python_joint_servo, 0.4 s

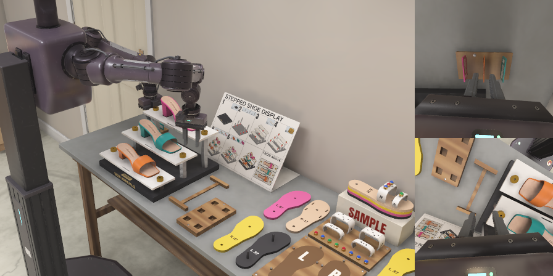R joints 103 69 -121 113 -71 -3 101, 406 -328 219, 0 0 -100, -51 86 0, 36. L joints 75 15 -112 46 -61 6 32, 586 168 78, 0 0 -100, 100 -7 0, 22. Torso joints 878. Base. Camera -653 -1532 1106, 61 64 -48, 73 -69 1
right.servo_j([1.805, 1.204, -2.113, 1.971, -1.237, -0.050, 1.769])
right.gripper.move(0.036)
left.servo_j([1.314, 0.253, -1.954, 0.808, -1.069, 0.112, 0.563])
left.gripper.move(0.022)
torso.move(0.878)
base.move(0.000, 0.000, 0.000)

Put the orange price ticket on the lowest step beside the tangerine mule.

left.servo_j([1.277, 0.235, -1.945, 0.744, -1.051, 0.113, 0.594])
